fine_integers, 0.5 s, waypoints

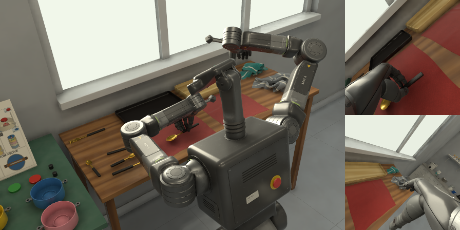R 449 -363 313, 10 -17 -98, 49 -85 20, 96, tips 15 -12 123, 21 106 124, 4 106 125, -13 107 122, -28 104 102. L 522 -131 33, 0 0 -100, -100 4 0, 7, tips 16 -35 124, 21 -57 126, 4 -57 125, -13 -52 121, -27 -52 109. Base. Camera -510 584 937, 71 -44 -55, -56 -83 -6
44860,-36265,31349,28470,7634,771,9600,1495,-1203,12307,2111,10565,12424,395,10633,12532,-1254,10669,12163,-2815,10436,10223,52228,-13077,3277,21752,-22639,-52,704,1555,-3475,12427,2149,-5685,12563,410,-5673,12519,-1268,-5223,12096,-2717,-5222,10915,0,0,0

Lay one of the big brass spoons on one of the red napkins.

44861,-36272,31327,28459,7632,759,9600,1492,-1200,12307,2112,10562,12425,393,10631,12533,-1256,10665,12164,-2816,10434,10224,52275,-13414,2024,21445,-22983,45,0,1639,-4948,11895,2050,-4590,12165,433,-5317,12356,-1250,-5151,12086,-2708,-5218,10916,19,12,-1
